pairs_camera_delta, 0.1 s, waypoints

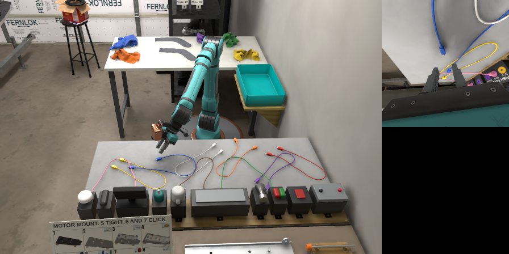R -163 114 1604, -52 78 34, 43 59 -68, 32. Camera 1209, 1 -76 -65

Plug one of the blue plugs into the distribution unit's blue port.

position x=-5 y=+40 z=+33 rotation rx=-0.2 ry=+1.4 rz=+1.4
